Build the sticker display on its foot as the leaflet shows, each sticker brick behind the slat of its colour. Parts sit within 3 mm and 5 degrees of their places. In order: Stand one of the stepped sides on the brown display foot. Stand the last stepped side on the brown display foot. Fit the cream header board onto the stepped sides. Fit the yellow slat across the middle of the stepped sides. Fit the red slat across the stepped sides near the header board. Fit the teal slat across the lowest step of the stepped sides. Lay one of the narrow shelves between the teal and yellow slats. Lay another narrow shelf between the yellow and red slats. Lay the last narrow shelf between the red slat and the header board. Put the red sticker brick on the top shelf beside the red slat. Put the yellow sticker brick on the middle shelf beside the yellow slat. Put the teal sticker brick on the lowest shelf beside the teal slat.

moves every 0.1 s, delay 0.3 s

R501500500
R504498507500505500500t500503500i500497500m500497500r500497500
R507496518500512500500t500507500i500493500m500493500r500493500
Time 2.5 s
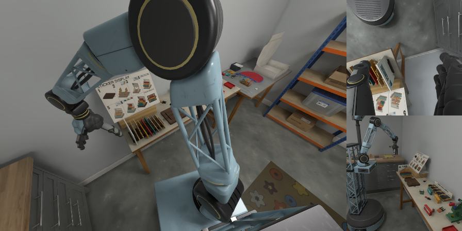C548 R404635334500600501403500474152t500408676i530590678m500590678r470590678e503511303

R511494531500519501500t500510500i500490500m500490500r500490500
R515492540500525501500t500510499i500490499m500490499r500490499
R516491544500529500500t500509499i500490499m500490499r500490499
R516491545500529500500t500508500i500490500m500490500r500490500
R516492545500529500500t500507500i500490500m500490500r500490500
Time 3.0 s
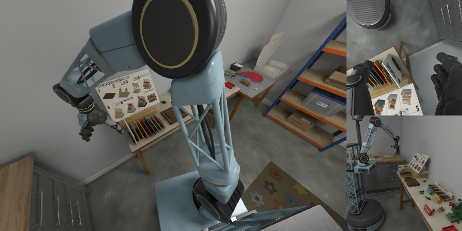C548 R408632346499600501400499501138t500418676i530579678m500579678r470579678e505511304

R516491545500529500500t500507500i500489500m500489500r500489500
R517491545500529500500t500507500i500488500m500488500r500488500
R516491545500529501500t500507499i500488500m500488500r500488500
R516491544501529501500t500508499i500489500m500489500r500489500
R516491544501528500500t500509499i500495500m500495500r500495500
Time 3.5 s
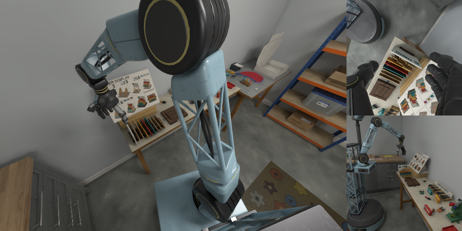C548 R417627370499600500416499554111t500428676i530563678m500563678r470563678e505512309

R515492544501528500500t500509500i500495500m500495500r500495500
R515492543501527500500t500510500
R514493535501523500500t500502500
R511495525500517500500t500510500i500493500m500493500r500493500
R506497515500510500500t500501500i500499500m500499500r500499500
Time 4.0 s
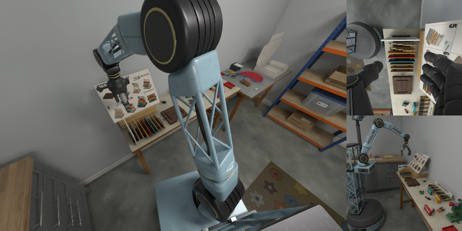C548 R425622394499600501456498590089t500440676i530552678m500552678r470552678e503515316

Rt500504500i500501500m500501500r500501500
hold
R501499499
hold
R501502500
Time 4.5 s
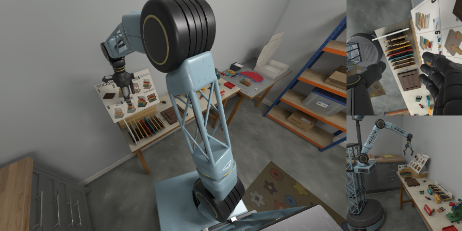C548 R427621402499600501472499596082t500445676i530551678m500551678r470551678e502517319

R502506500e498506499
R501511500e498512499
R501517500e499518499
R501521500e498521500
R502526500e498522501
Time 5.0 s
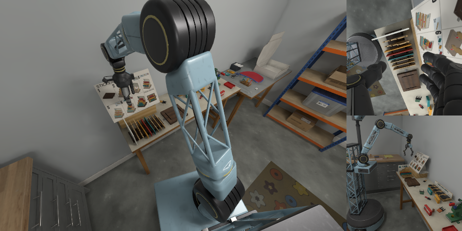C548 R427621402499600501472498596082t500446676i530551678m500551678r470551678e502517319

R501523500e498521501
R501520500e498520500
R501519500e498520499
R501519500e499520499
R501519500e499520500
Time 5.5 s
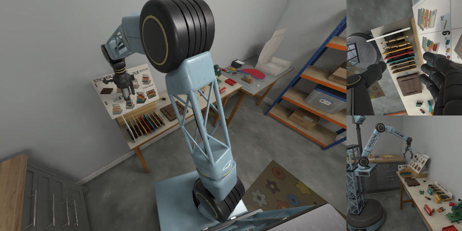C548 R427623402499600501472498596082t500446676i530551678m500551678r470551678e502517319

R502519500e499520499
R502520500e498521499
R501519500e499521499
R501519500e499521500
R501520500e499521500
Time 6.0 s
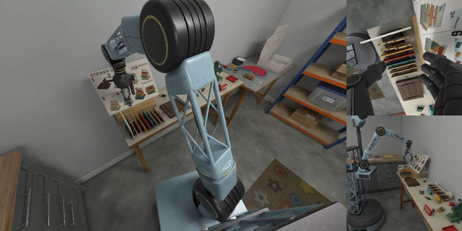C548 R427623402499600501472498596082t500446676i530551678m500551678r470551678e502517319

R501520500e498521500
R501521500e498521500
R501520499e498521500
R501519500e499521499
R501520500e499521499
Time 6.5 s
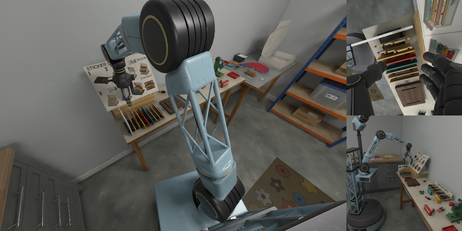C548 R427623402499600501472498596082t500446676i530551678m500551678r470551678e502517319

R501519500e499521499
R501516500e499520499
R501509500e500515498
hold
R502501500
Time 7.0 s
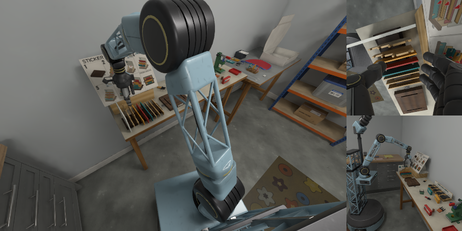C548 R427622402499600501472498596082t500446676i530551678m500551678r470551678e502517319

hold
hold
hold
R501509498501500501500
R500518497
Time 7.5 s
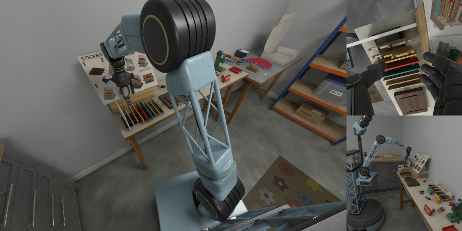C548 R427621402499600501472498596082t500446676i530551678m500551678r470551678e502517319

R500522498
R501521499
R502518499
R501514499
R501508500
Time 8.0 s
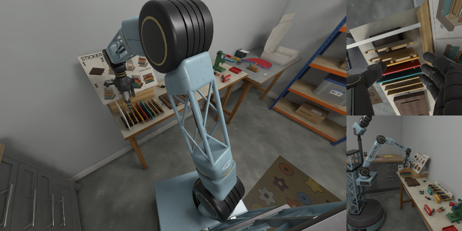C548 R427629401499600502472498596082t500446676i530551678m500551678r470551678e501518320

hold
hold
hold
hold
hold
hold
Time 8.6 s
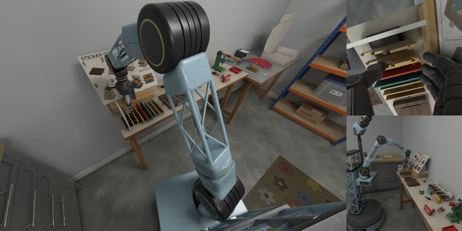C548 R427633401498600502472497596082t500446676i530551678m500551678r470551678e500519321

R502500500
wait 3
Rt500504500i500496500m500496500r500496500
Rt500507500i500493500m500493500r500493500
Rt500510500i500490500m500490500r500490500
Rt500511500i500489500m500489500r500489500
Rt500512500i500488500m500488500r500488500
Rt500501500i500499500m500499500r500499500
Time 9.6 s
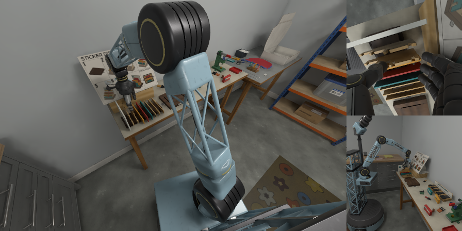C548 R427633401498600502472497596071t500451676i530545678m500545678r470545678e500519321

Rt500504499i500498499m500500499r500500499
Rt500509498i500495499m500499499r500499499
Rt500512498i500493499m500496499r500496499
hold
Rt500511498i500488498m500495500r500495500
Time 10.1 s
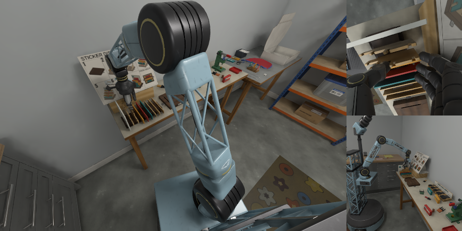C548 R427633401498600502472497596057t500458676i530541678m500538677r470538677e500519321

Ri500486498m500495500r500495500
Rt500510498i500485498
Rt500511498m500497500r500497500
hold
R501492499
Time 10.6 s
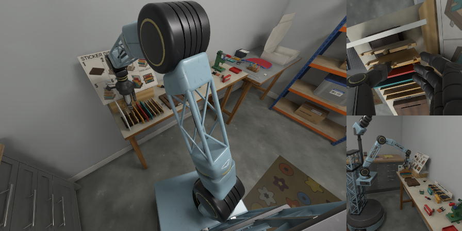C548 R427633401498600502472497596047t500461675i530543678m500531677r470531677e500519321

R501477499t500511498i500484498
R504464495
R510457488
R515454481
R518453477
R516460479
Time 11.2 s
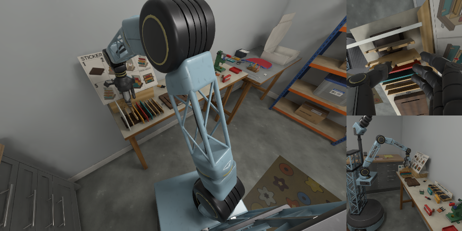C548 R428622399498600502472497596045t500461675i530543679m500530677r470530677e504515315

R513470484
R508483490
R504493496
hold
hold
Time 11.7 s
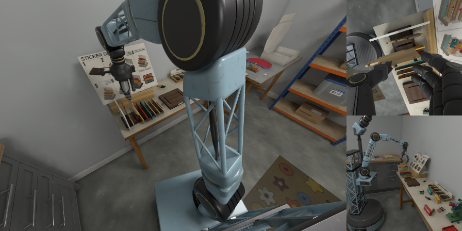C548 R436601389498600503472497596045t500462675i530543679m500530677r470530677e514508303

hold
B504500499
B516500497
B532500495
B545500493
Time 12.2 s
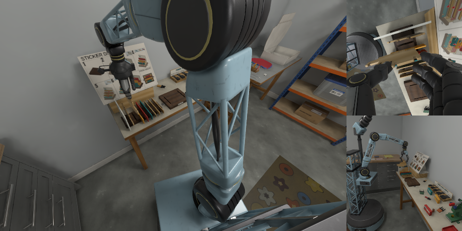C548 R436601389498600502472497596045t500462675i530543679m500530677r470530677e514508304

R501501501 B550500492
Ri500483497 B549500491
B541500492
B527500495
B511500498
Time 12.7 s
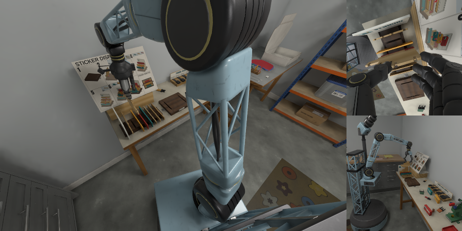C548 R435601388498600502472497596045t500462675i530543679m500530677r470530677e511508306

hold
hold
hold
hold
hold
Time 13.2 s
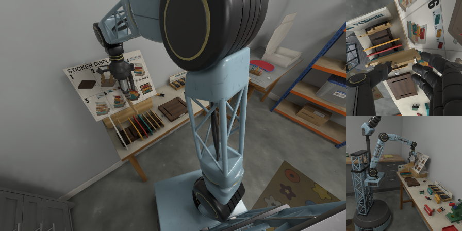C548 R435601388498600502472497596045t500462675i530543679m500530677r470530677e512508304

hold
hold
R514503501501500499500
R530506503502500497500
R543508504503500497500
R549510506504500496500
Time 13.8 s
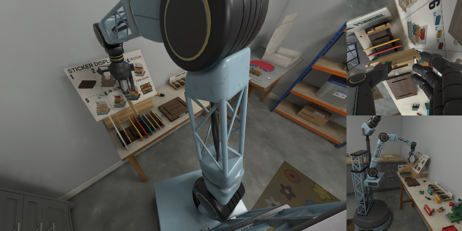C548 R435601388498600502472497596045t500462675i530543679m500530677r470530677e513508303

R551512512504499495500
R550513518504499495500
R546513524504500495500
R544513528504500495500
R542514531504500495500
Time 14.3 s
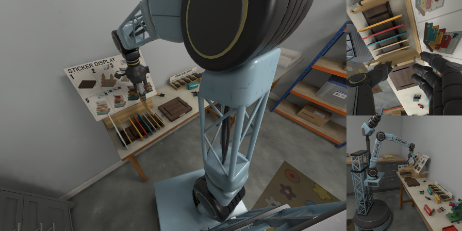C548 R460607393505599509470493595045t500462675i530543679m500530677r470530677e521505297

R542514532504500495500
R541513532504499495500
R542513532504500495500
R542514532505500495500
R540513532505499495500
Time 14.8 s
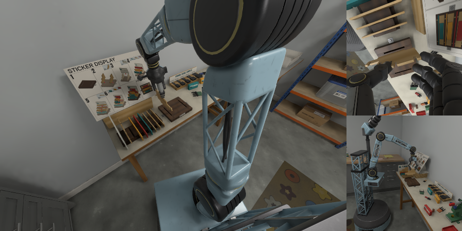C548 R484614409514598516470489595045t500462675i530543679m500530677r470530677e522506302

R536511528504499495500
R531511524503500496500
R520511516503500498500
R509511507502500499500
R502507501
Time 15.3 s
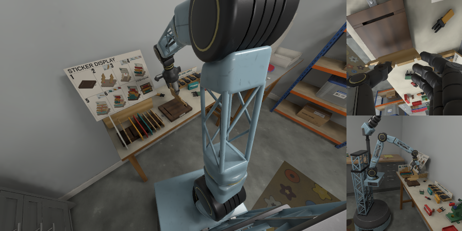C548 R505621425522595522467486594045t500462675i530543679m500530677r470530677e522509310

hold
hold
hold
hold
hold
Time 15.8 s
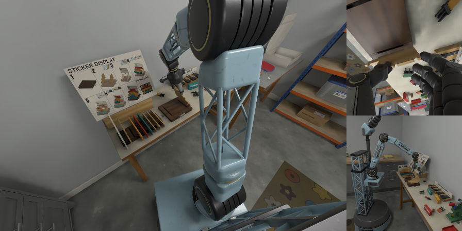C548 R510625428523594524468484593045t500462675i530543679m500530677r470530677e521509312

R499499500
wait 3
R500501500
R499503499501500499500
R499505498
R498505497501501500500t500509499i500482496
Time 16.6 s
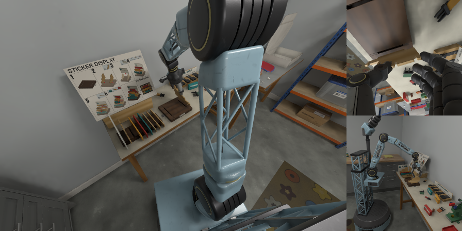C548 R509625428523594524468484593045t500462675i530543679m500530677r470530677e521509312

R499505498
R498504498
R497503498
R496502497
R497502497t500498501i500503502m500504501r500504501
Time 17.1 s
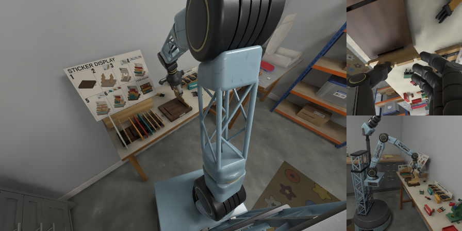C548 R508628427524594525468483593046t500460676i530542678m500530677r470530677e521509312

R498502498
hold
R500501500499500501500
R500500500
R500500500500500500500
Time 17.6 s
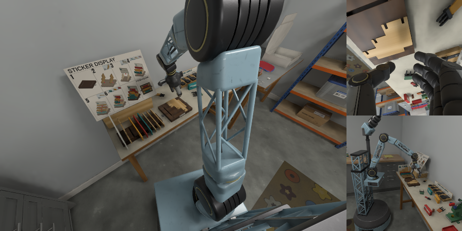C548 R507629426524594525468483593044t500465676i530533678m500533678r470533678e520509312

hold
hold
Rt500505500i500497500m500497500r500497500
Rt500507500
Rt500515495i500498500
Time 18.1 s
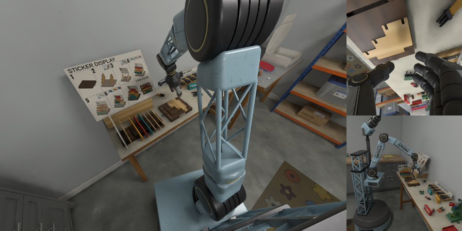C548 R507629426524594525468483593045t500465676i530533678m500533678r470533678e520510312

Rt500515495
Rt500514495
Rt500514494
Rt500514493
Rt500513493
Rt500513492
